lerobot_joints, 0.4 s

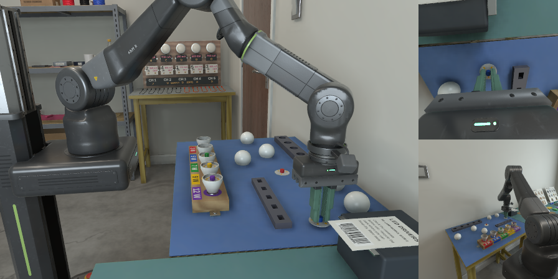R joints 30 65 57 0 58 61, 589 -380 822, 0 1 -100, -100 1 0, 11. Torso joints 472. Base. Camera 316 -899 1148, 10 95 -29, 99 -11 -2
{"j1.pos": 30.0, "j2.pos": 64.9, "j3.pos": 57.0, "j4.pos": 0.1, "j5.pos": 58.4, "j6.pos": 60.7, "grip.pos": 10, "t1.pos": 472.2, "forward.pos": 0.0, "left.pos": 0.0, "turn_left.pos": 0.0}

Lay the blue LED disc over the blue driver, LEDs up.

{"j1.pos": 27.7, "j2.pos": 57.0, "j3.pos": 66.4, "j4.pos": -0.1, "j5.pos": 56.6, "j6.pos": 63.2, "grip.pos": 7, "t1.pos": 472.2, "forward.pos": 0.0, "left.pos": 0.1, "turn_left.pos": 0.0}
